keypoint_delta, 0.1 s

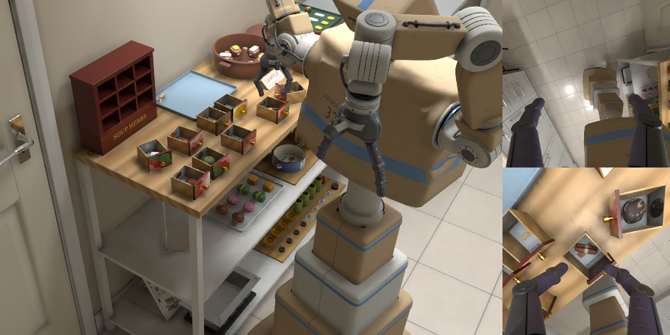R 107 1065 1739, 0 100 0, 98 0 20, 56, tips 0 -37 146, 0 36 147. L 217 740 928, 0 100 0, -68 0 73, 126, tips 0 75 146, 0 -74 147. Base. Camera 1158, 2 62 78, 100 -4 0

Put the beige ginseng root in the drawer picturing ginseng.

R495499501514501506487500496t500511501i500488500 L500500500 B500500500
